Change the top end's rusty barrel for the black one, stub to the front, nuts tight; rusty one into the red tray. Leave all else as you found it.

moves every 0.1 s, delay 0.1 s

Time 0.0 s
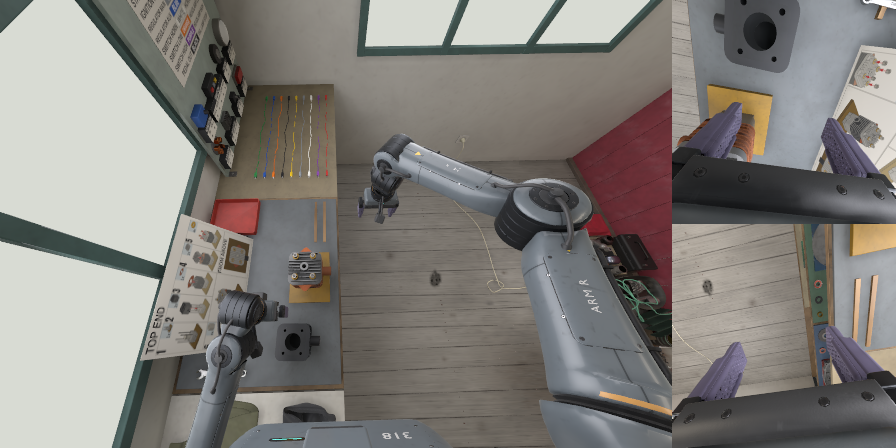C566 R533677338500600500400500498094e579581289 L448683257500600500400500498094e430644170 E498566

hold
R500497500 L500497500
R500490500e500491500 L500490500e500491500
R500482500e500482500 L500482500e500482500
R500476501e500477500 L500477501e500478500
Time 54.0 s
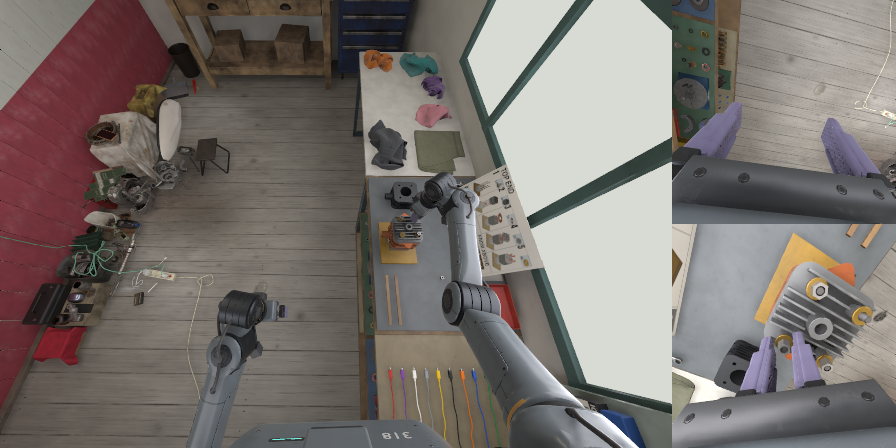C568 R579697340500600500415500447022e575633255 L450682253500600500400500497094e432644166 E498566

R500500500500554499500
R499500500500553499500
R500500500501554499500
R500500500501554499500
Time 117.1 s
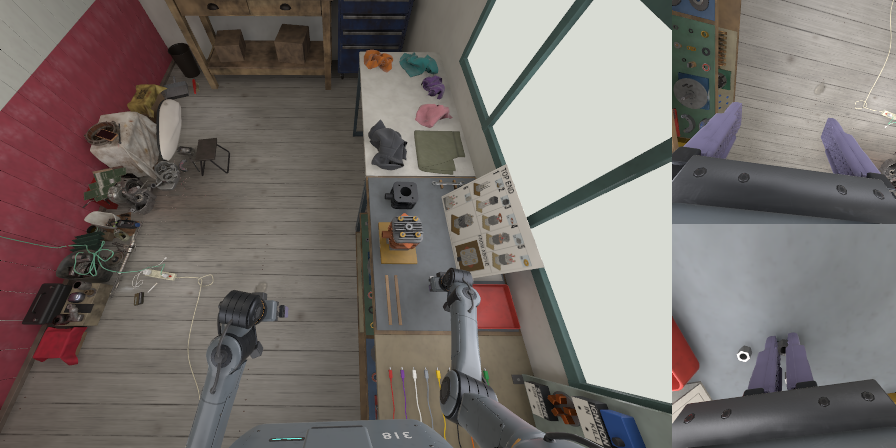C568 R604748280500600500400500501012e572651207 L450683253500600500400500497094e432644166 E498566

hold
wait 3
R501501500500500500514
hold
hold
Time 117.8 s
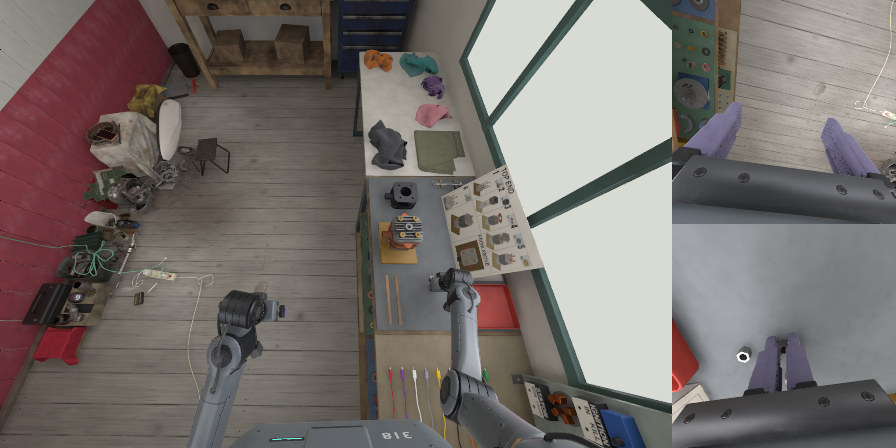C568 R605749280500600500400500501012e572651207 L450682253500600500400500497094e432644166 E498566

hold
hold
hold
hold
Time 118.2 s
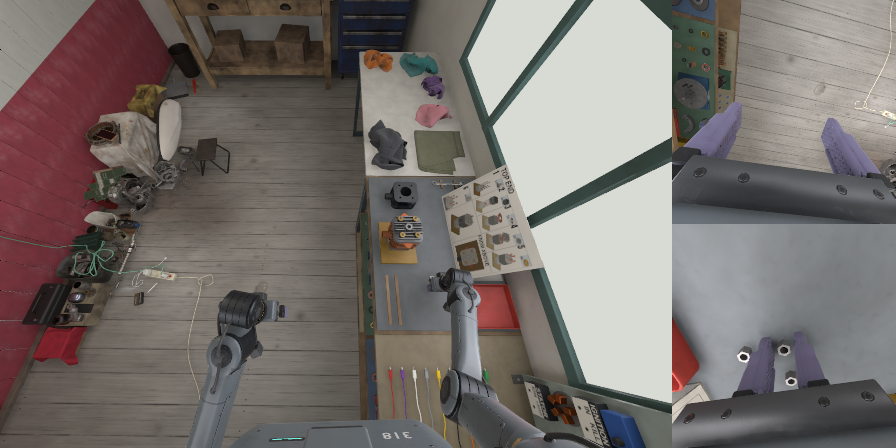C568 R605749280500600500400500501026e572651207 L450682253500600500400500497094e432644166 E498566

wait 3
Re506499498
R500499501500500500505e510499497
R500491501500501500500e504500495
R497480501500503500500e492501493
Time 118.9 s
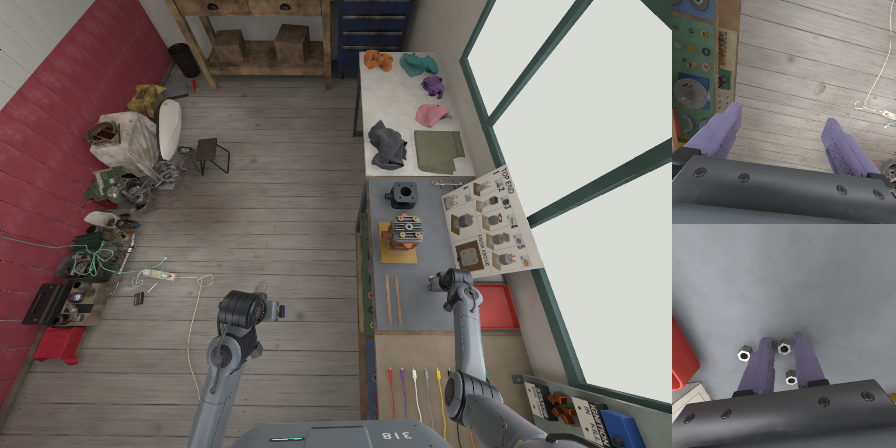C568 R605748280500600500400500501026e575651207 L450682253500600500400500497094e432644166 E498566

R493465505500505500500e483501492
R488452512500507500500
R486444517500509500500
R484441517500510500500
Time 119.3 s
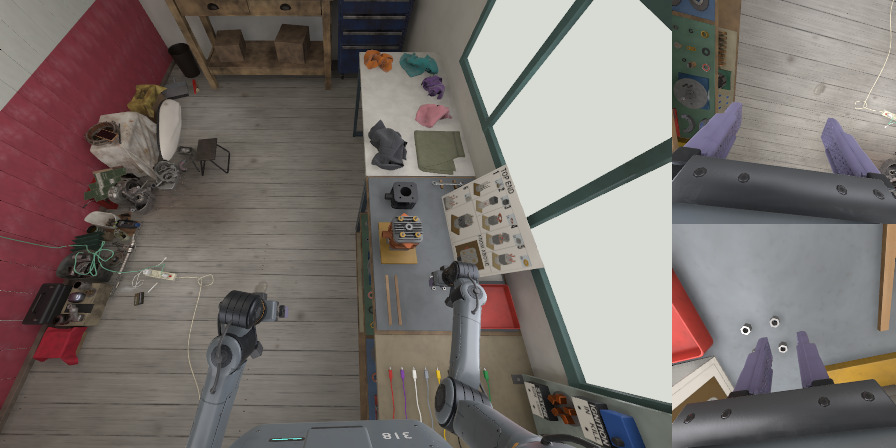C568 R601731284501600500401500510031e569651203 L450683253500600500400500497094e432644166 E498566

R483441517499510500500
R483442518499509501500
R479445523500509501500
R473451528500511500500
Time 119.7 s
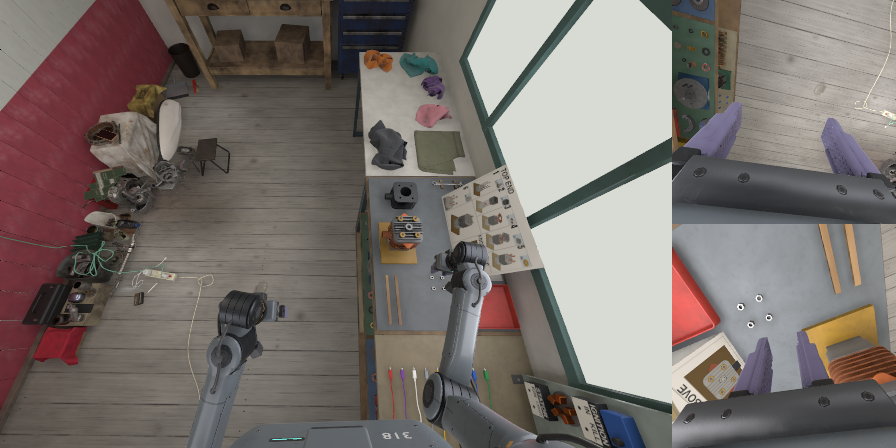C568 R594705291500600500403500524031e562652206 L450683253500600500400500497094e432644166 E498566

R467463536499511500500
R462477542499510500500
R458489545500510500500
R458497544500510500500
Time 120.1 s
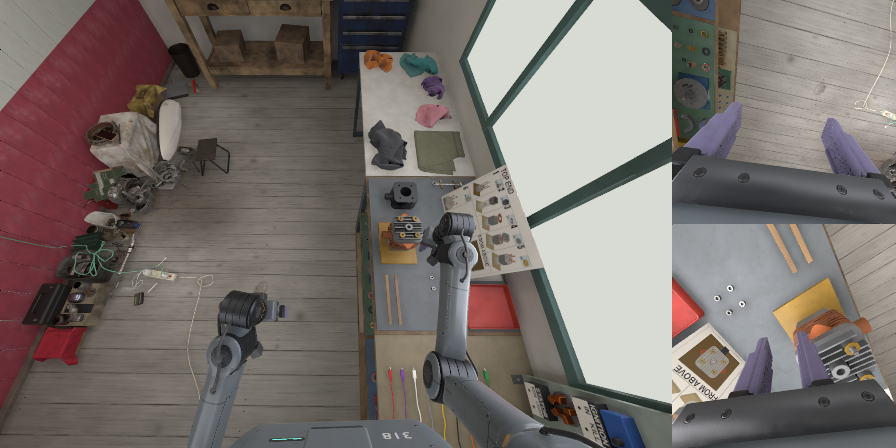C568 R579691308501600500408501540031e564650217 L450683253500600500400500497094e432644166 E498566

R464502537500508501500
R473505529501506501500
R484510516501504500500
R494515506500502500500
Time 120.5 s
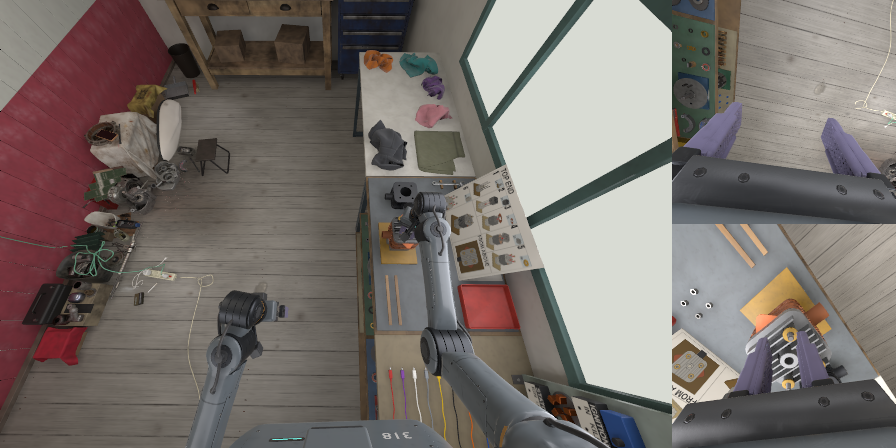C568 R565692322500600500413500550031e563647231 L450683253500600500400500497094e432644166 E498566

R499517501
R500515500
R500509500
hold
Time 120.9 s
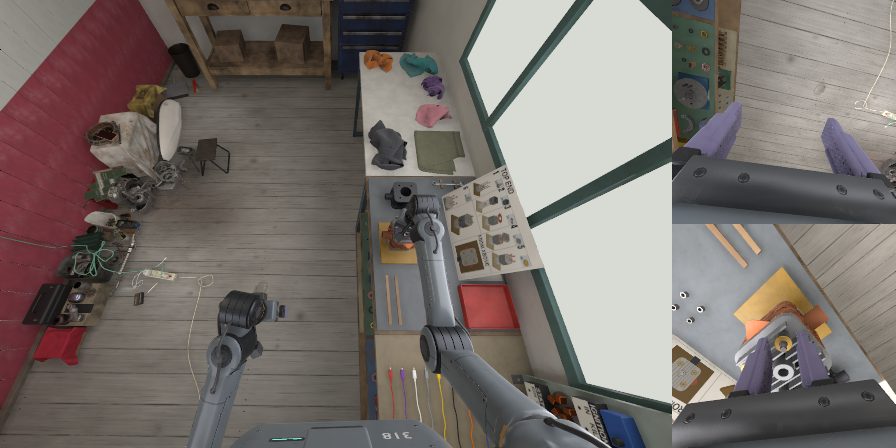C568 R564699323500600499414500551031e563646233 L450683253500600500400500497094e432644166 E498566

R500500500
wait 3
R500500500500500500486
R501500500
hold
hold
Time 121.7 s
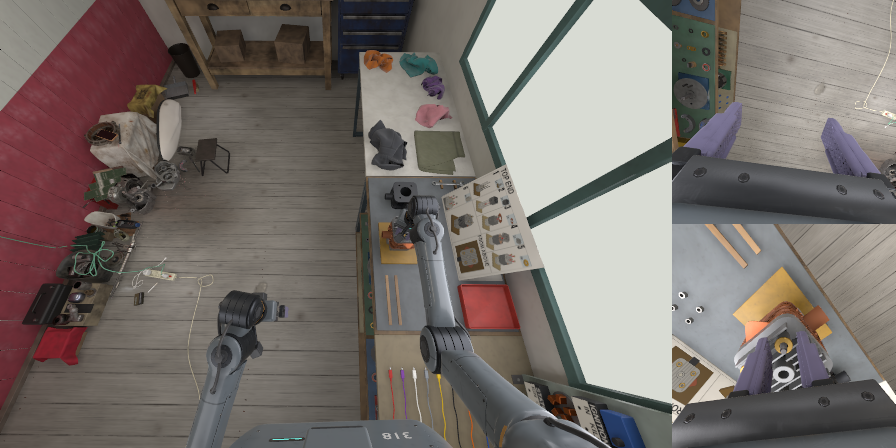C568 R564699323500600500414500551031e563646233 L450683253500600500400500497094e432644166 E498566

hold
hold
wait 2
R500492500
R501484499
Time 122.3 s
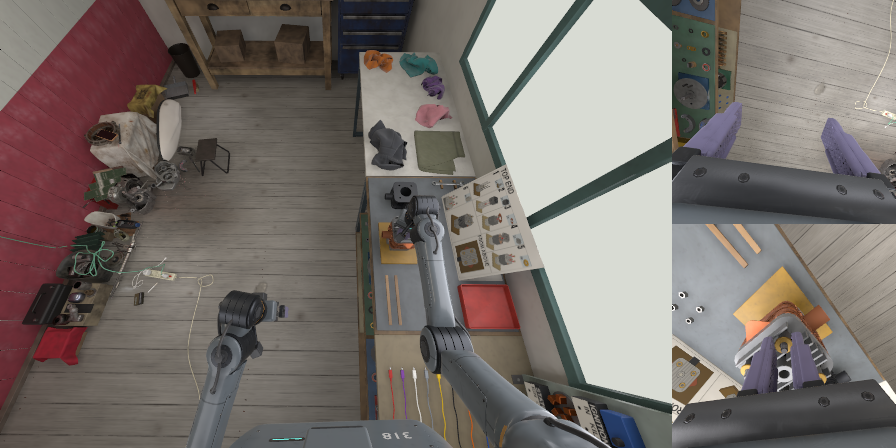C568 R564699323500600500414500551020e563646233 L450683253500600500400500497094e432644166 E498566

R505481494
R512483487500499500500
R523489475500497500500
R533496464500495500500
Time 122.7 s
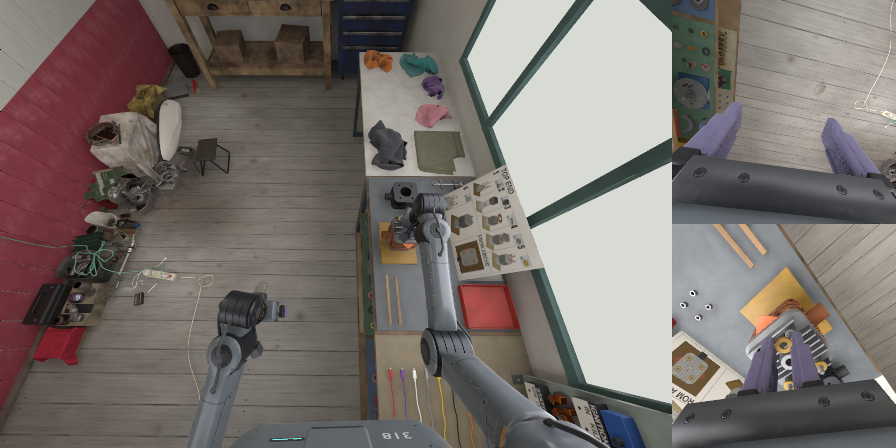C568 R567692320500600500414500550020e564647230 L450683253500600500400500497094e432644166 E498566

R538505458500495500500
R538514459500495500500
R531529466499494500500
R524543473499494500500
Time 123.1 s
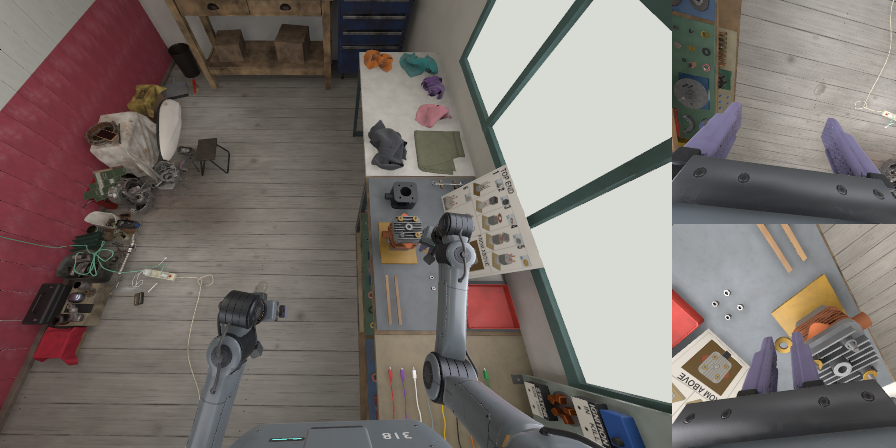C568 R582694304500600501410499544020e564651215 L450683253500600500400500497094e432644166 E498566

R516552482500494499500
R511557489501495499500
R508559493501495500500
R506558493500495500500
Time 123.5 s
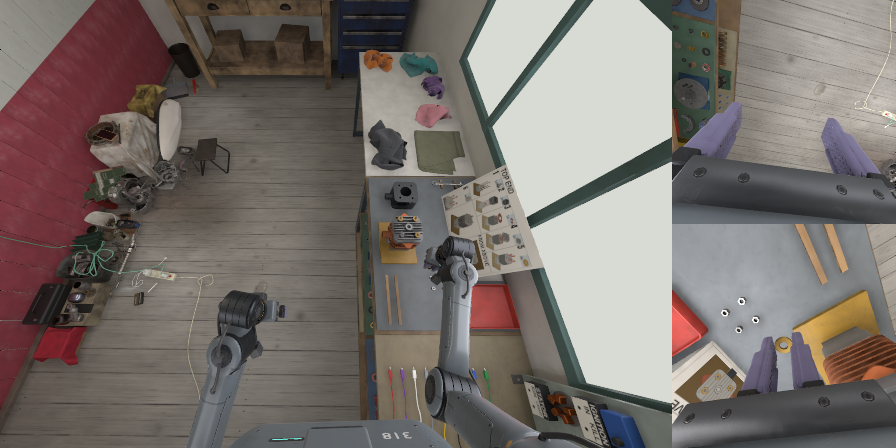C568 R590715295500600500407500536020e564651209 L450683253500600500400500497094e432644166 E498566

R505554494500495500500
R505549495501496500500
R504537497501497500500
R502526497
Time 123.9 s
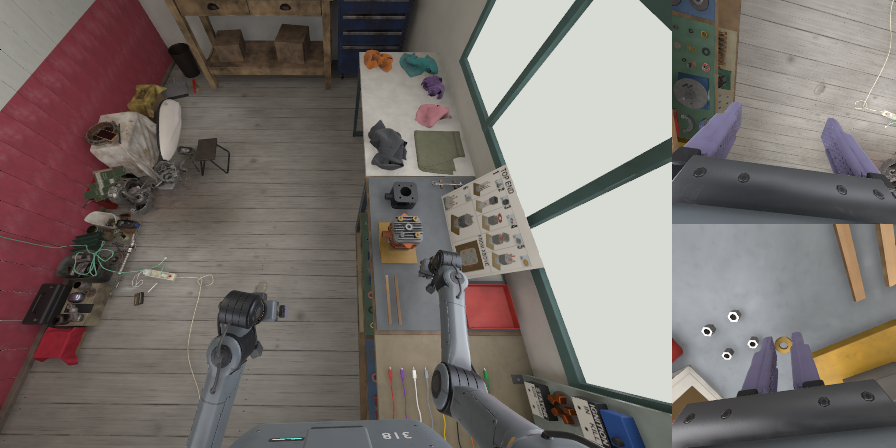C568 R593740292500600500404500529020e568651212 L450683253500600500400500497094e432644166 E498566

R501517499
R500512500
R500506500
hold
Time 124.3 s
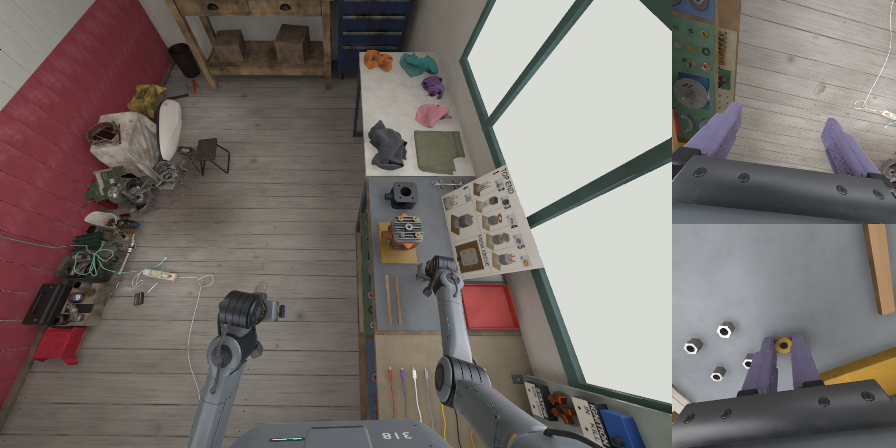C568 R593749291500600500404500527020e570650215 L450683253500600500400500497094e432644166 E498566

hold
R500501500500500500511
hold
hold
hold
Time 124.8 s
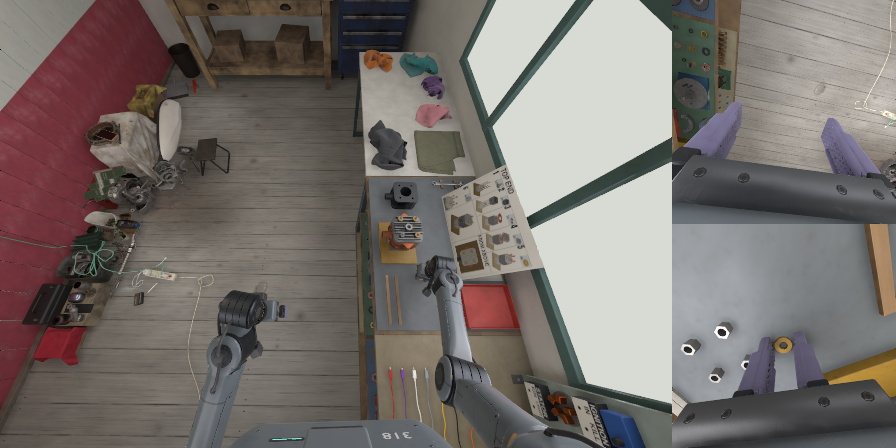C568 R593749291500600500404500527031e571650215 L450683253500600500400500497094e432644166 E498566

hold
hold
R500491500
R500480501500501500500
R499465503500502500500
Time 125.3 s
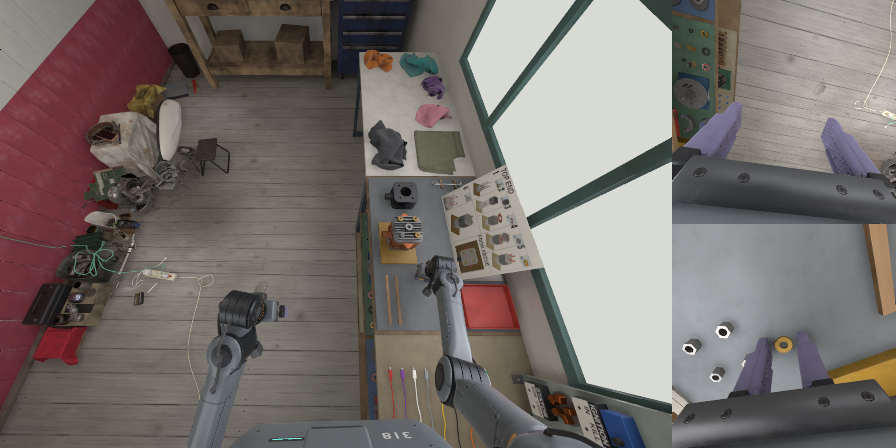C568 R593747291500600500404500527031e570651214 L450683253500600500400500497094e432644166 E498566

R498453505500503500500
R498446507500504500500
R498444507500504500500
R498443507500504500500
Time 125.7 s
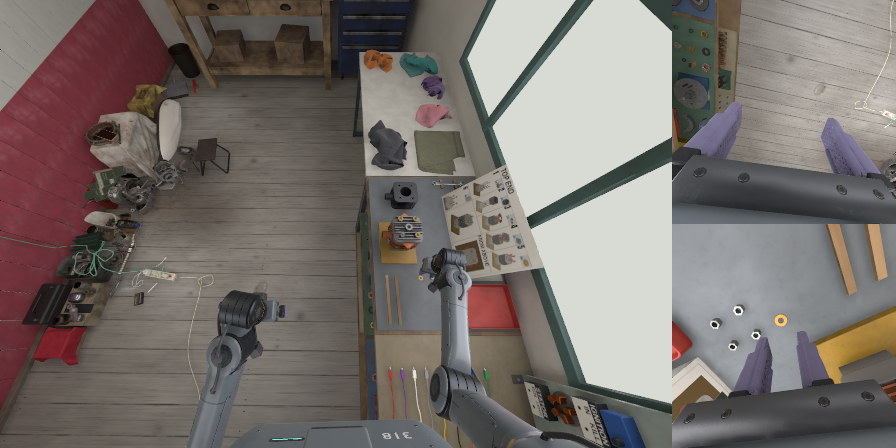C568 R593728293500600501405500532031e566651209 L450683253500600500400500497094e432644166 E498566

R498443508499505500500
R495445515499505500500
R493449524499505500500
R489460537500505500500
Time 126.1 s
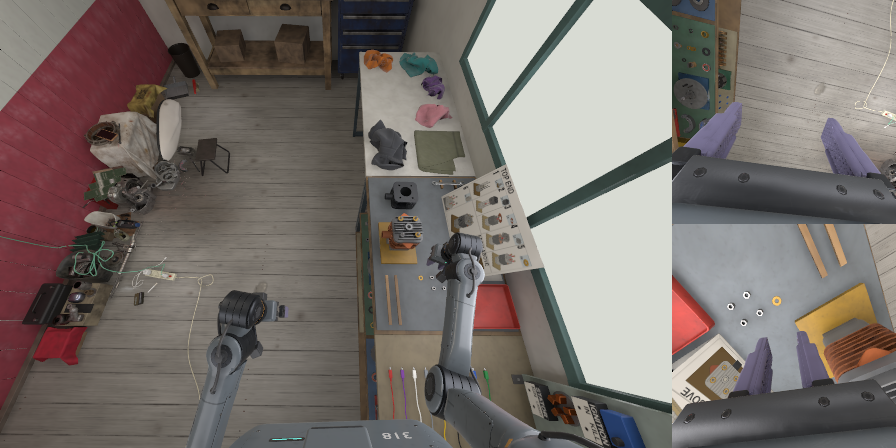C568 R591704297500600500408500538031e564651211 L450683253500600500400500497094e432644166 E498566

R486473547500505500500
R484486552500505500500
R484495554500504500500
R484500553500504500500
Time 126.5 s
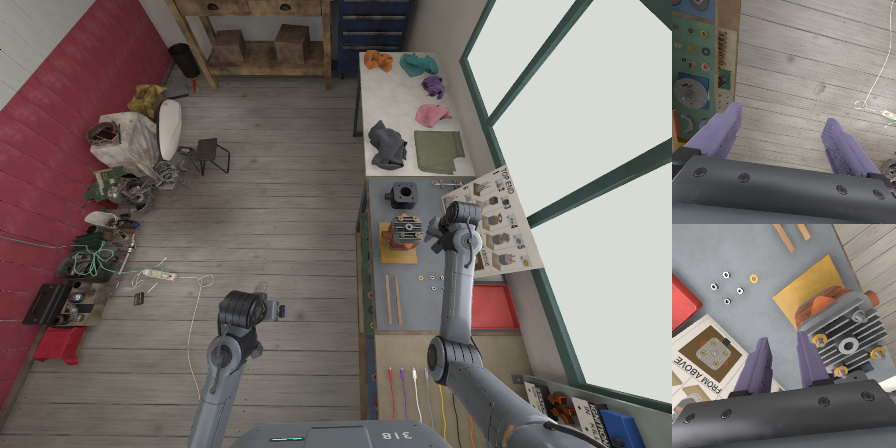C568 R586691316500600500411500545031e567648228 L450683253500600500400500497094e432644166 E498566

R485501549500504500500
R488504537
R492507524501502501500
R496513511
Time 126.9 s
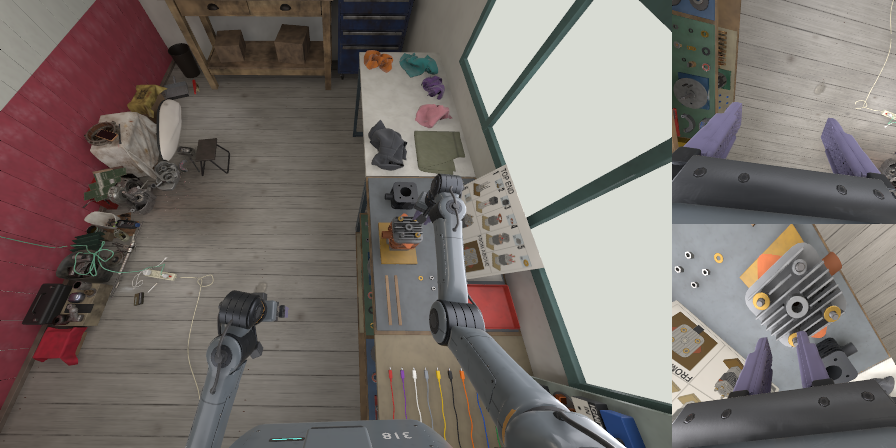C568 R580691337501600499413501550031e568639247 L450683253500600500400500497094e432644166 E498566

R498516504
R500515500
R500512500
R500507500
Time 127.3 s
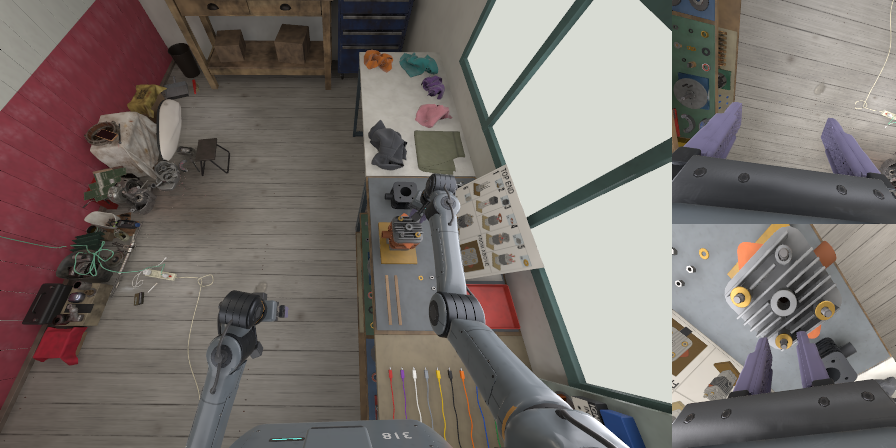C568 R579697340500600500414500551031e568637250 L450683253500600500400500497094e432644166 E498566

hold
hold
R500500500500500499486
hold
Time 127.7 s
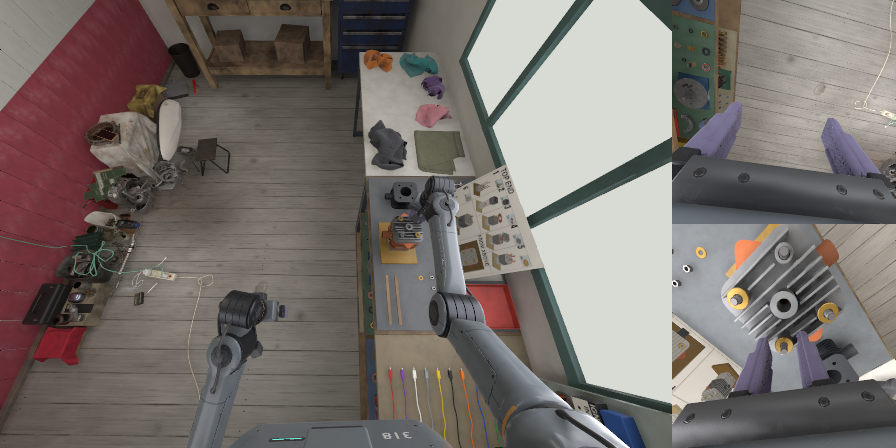C568 R579699340500600500414500551031e568637250 L450683253500600500400500497094e432644166 E498566

R500501501
hold
R500500500
hold
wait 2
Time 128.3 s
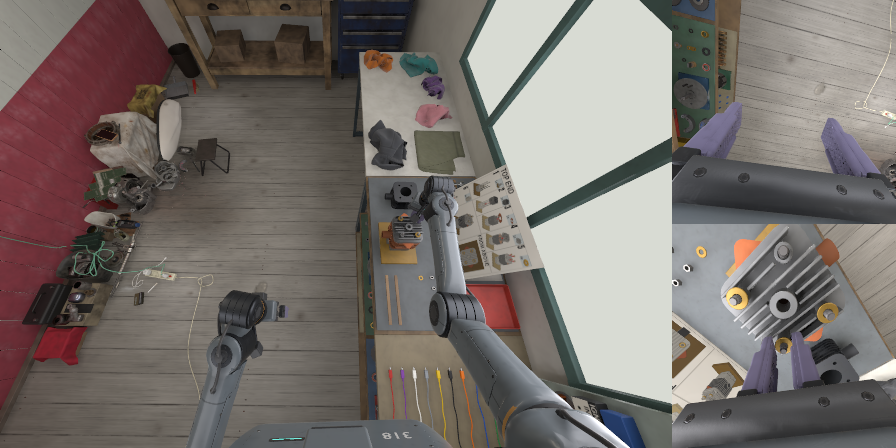C568 R579699340501600500414500551020e568637250 L450683253500600500400500497094e432644166 E498566

R500492500
R500484499
R502481492
R504483483500499500500
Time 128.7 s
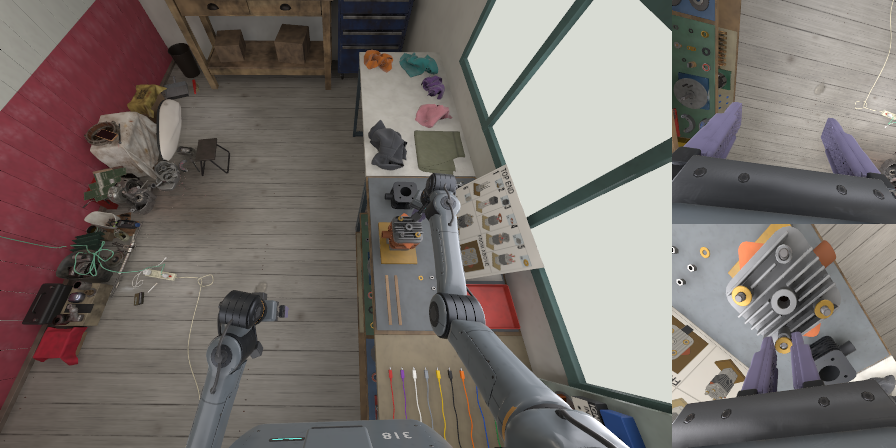C568 R579695340501600501414500551020e568638250 L450683253500600500400500497094e432644166 E498566

R508490466499497500500
R512496452499496501500
R514500443499496501500
R514502441499496500500
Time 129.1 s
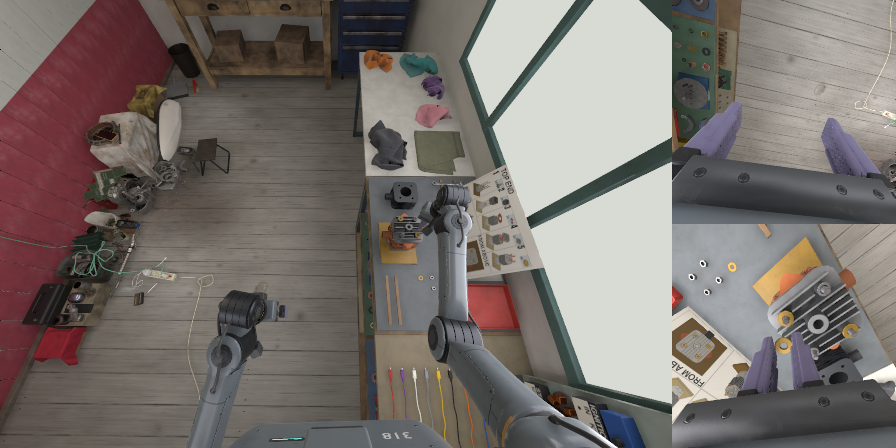C568 R583691323500600500412500547020e568644237 L450683253500600500400500497094e432644166 E498566

R514508442500495500500e489514449
R513517445500495500500e487510452
R511531452499495500500e490506457
R510543462499495500500e495503465
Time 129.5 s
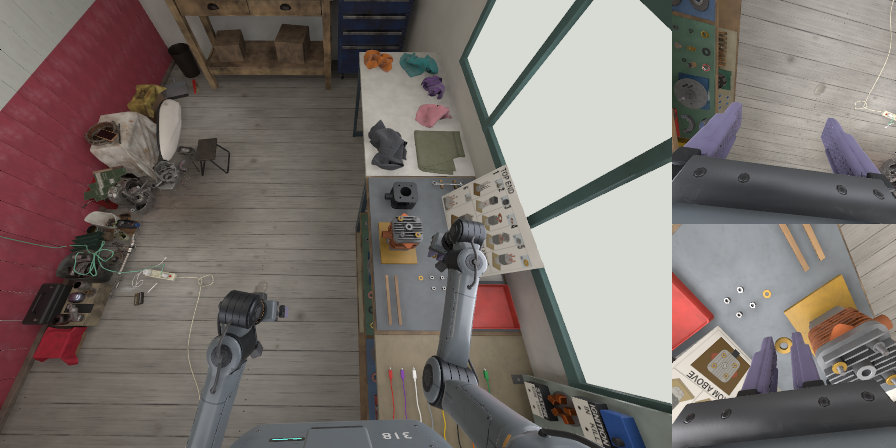C568 R588696299500600501409500540020e563651214 L450683253500600500400500497094e432644166 E498566

R508552472500495500500e499501474
R505556480500496499500e503501482
R504557484500496499500e507500489
R504557484500495500500e509500493
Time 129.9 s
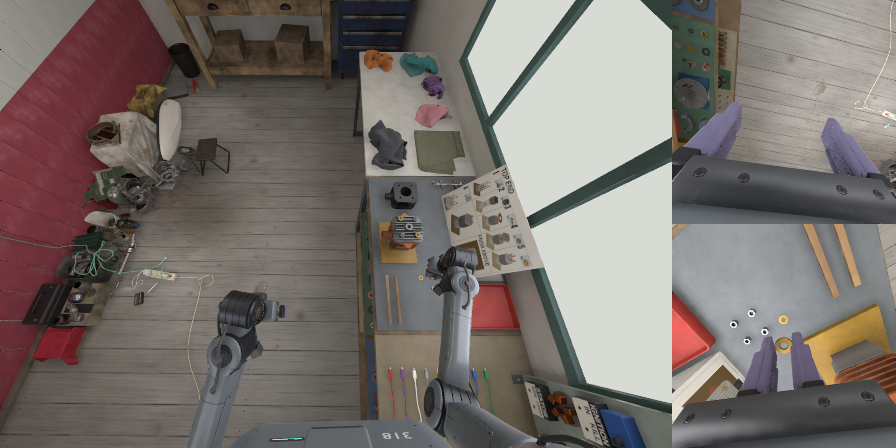C568 R591719287500600499406500534020e563652203 L450683253500600500400500497094e432644166 E498566

R504554485501496500500
R503549487501497500500
R502537491501497500500
R502525495
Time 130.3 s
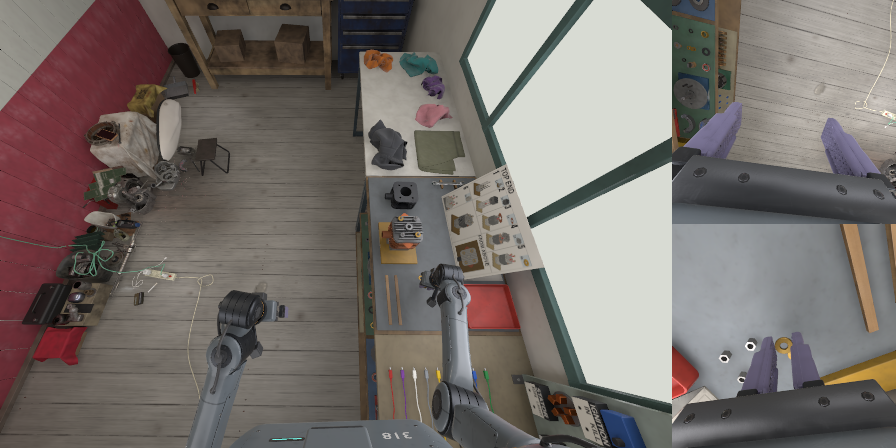C568 R593742281500600500404500528020e567651202 L450682253500600500400500497094e432644166 E498566

R501516498
R500512499
R500506499
hold
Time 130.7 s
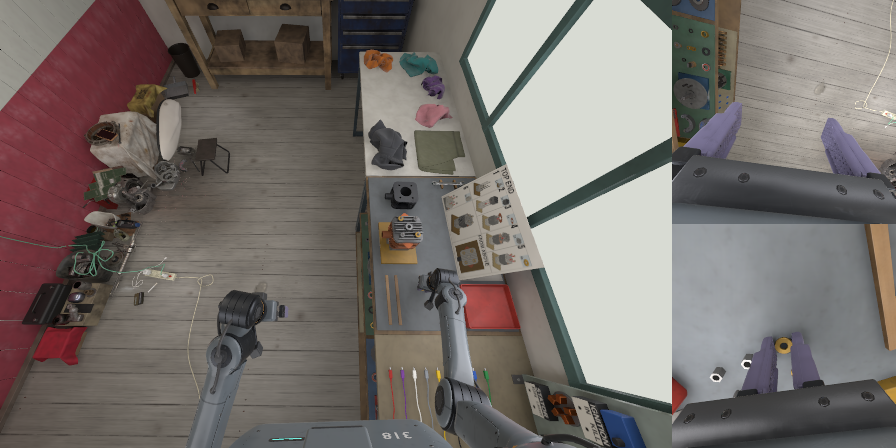C568 R593748280500600500404500527020e569651203 L450682253500600500400500497094e432644166 E498566

hold
R500501500500500500511
hold
hold
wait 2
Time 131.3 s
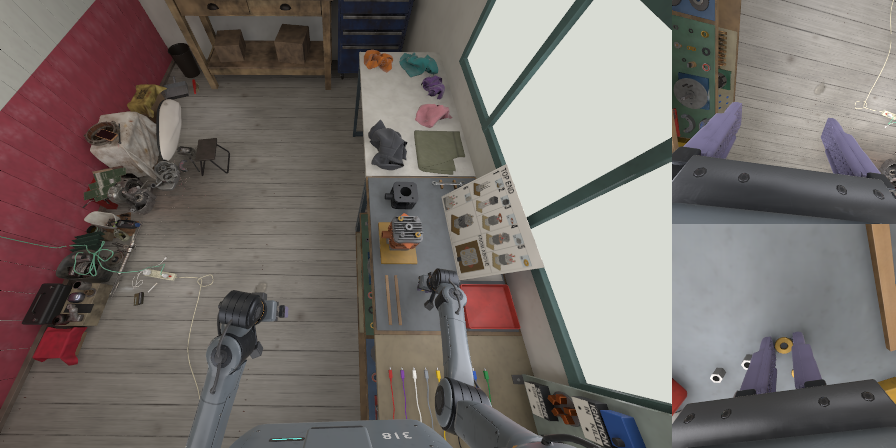C568 R594748280500600500404500527030e569651204 L450682253500600500400500497094e432644166 E498566

hold
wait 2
R499491500
R498479502500501500500
R497465507500503500500
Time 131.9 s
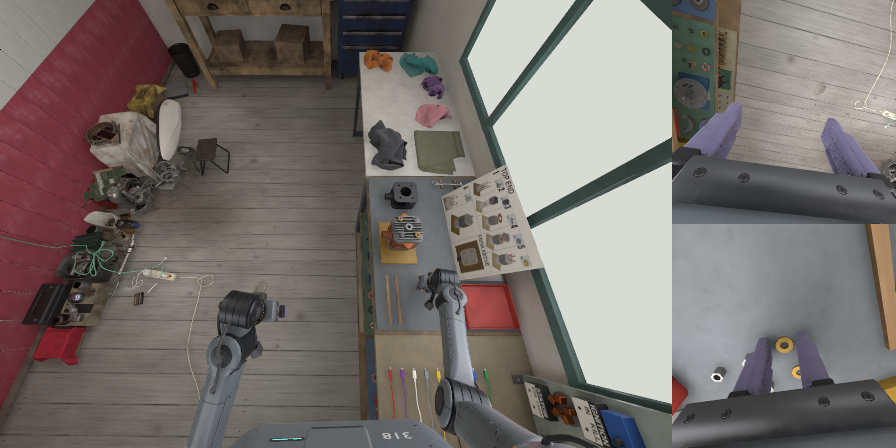C568 R593747280500600500404500527031e568651203 L450682253500600500400500497094e432644166 E498566

R496453512500504500500
R495447515499505500500
R495445515499505500500
R495443516500505500500
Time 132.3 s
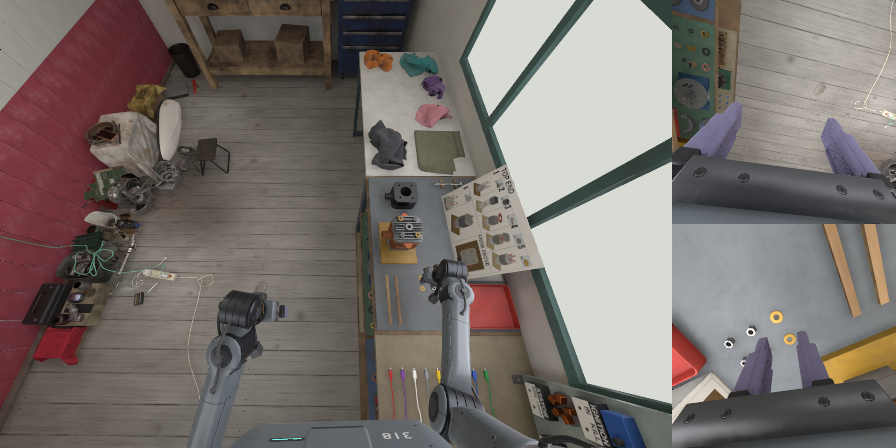C568 R592728284500600500406500533031e564652201 L450682253500600500400500497094e432644166 E498566

R494443517500505500500
R492446522499505500500
R491450527499505500500
R488459537500505500500
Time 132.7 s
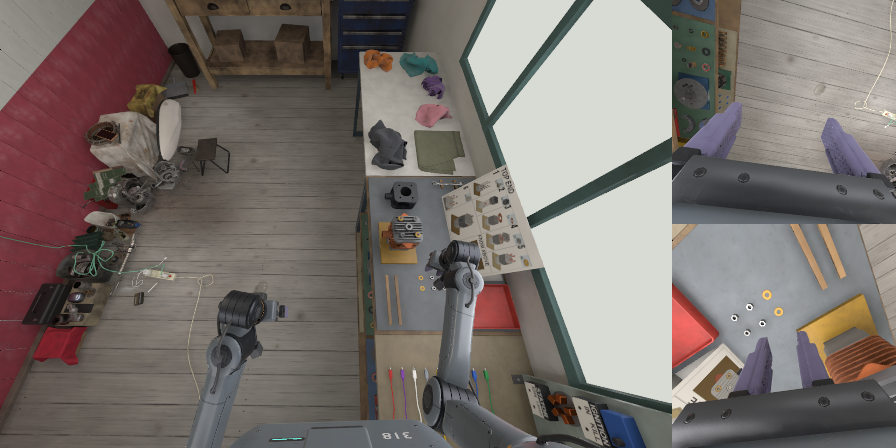C568 R589704292500600500408500540031e562652205 L450682253500600500400500497094e432644166 E498566

R484471545500506501500
R483486550500505500500
R483497549500504500500
R487504538500504500500
